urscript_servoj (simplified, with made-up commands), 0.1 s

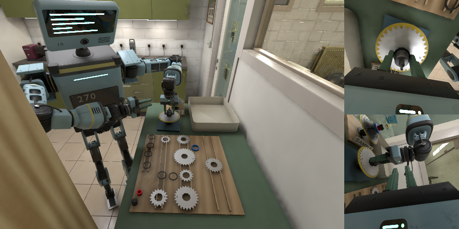R joints 99 4 -111 110 123 25 51, 289 245 226, -2 100 0, 0 0 100, 19. L joints 73 89 -70 135 -95 85 12, 284 386 105, 0 0 -100, -56 -83 0, 41. Torso joints 506. Base. Camera 1045 -98 688, -69 46 -55, 55 84 1
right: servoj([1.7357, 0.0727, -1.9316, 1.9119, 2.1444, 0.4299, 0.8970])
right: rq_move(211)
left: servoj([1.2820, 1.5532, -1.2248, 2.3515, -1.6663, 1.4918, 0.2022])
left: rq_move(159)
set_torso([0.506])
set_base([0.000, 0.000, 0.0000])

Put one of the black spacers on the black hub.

left: servoj([1.2711, 1.5518, -1.2329, 2.3496, -1.6804, 1.4777, 0.2031])
left: rq_move(177)
set_base([0.000, 0.000, 0.0002])
